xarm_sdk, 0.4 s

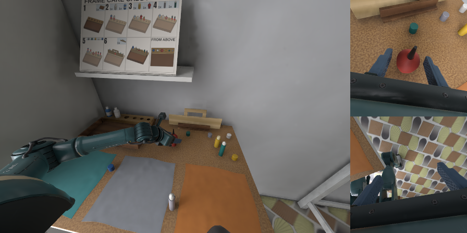R 255 -352 180, 0 1 -100, 0 -100 -1, 110. L 536 171 53, 69 -35 -64, -45 -89 0, 64. Base. Head 18 33. Camera 114 27 472, 80 26 -55, 31 -95 0
right.set_servo_cartesian([255.2, -351.9, 180.3, -179.6, 0.1, -0.1])
right.set_gripper_position(850)
left.set_servo_cartesian([536.3, 170.9, 53.0, -179.6, -50.3, -27.2])
left.set_gripper_position(493)
base.move(0.0, 0.0, 0.0)
head.move(18.0, 33.1)

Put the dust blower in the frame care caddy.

left.set_servo_cartesian([536.4, 170.9, 52.9, -179.6, -50.3, -27.2])
left.set_gripper_position(447)
